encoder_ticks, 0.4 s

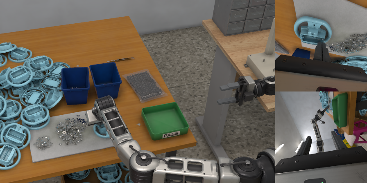R joints 74 31 -85 85 -8 36 -7, 490 73 134, 0 100 0, 0 0 -100, 60. L joints 85 71 -83 66 91 -61 -4, 556 541 48, 50 -1 -86, -3 100 -3, 1. Torso joints 217. Camera -650 806 1304, 71 -24 -66, -30 -95 3
2891,2397,1083,3018,1962,2454,1964,60,3011,2853,1107,2794,3086,1349,2000,1,217

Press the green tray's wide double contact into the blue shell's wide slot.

2891,2397,1083,3017,1962,2454,1964,60,3011,2856,1108,2810,3062,1351,2012,0,217
